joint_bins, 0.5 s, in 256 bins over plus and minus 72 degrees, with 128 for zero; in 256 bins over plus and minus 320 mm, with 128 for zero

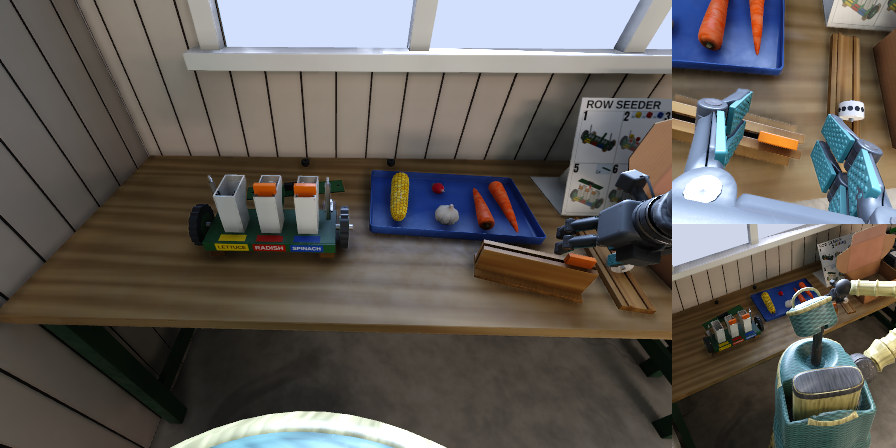R joints 141 61 49 134 79 64 70, 639 -249 110, 54 4 -84, 5 -100 -1, 73. Torso joints 419. Base. Camera 128 31 495, 69 28 -67, 38 -93 0

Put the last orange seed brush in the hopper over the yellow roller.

126 127 127 128 126 127 129 165 128 128 128 128
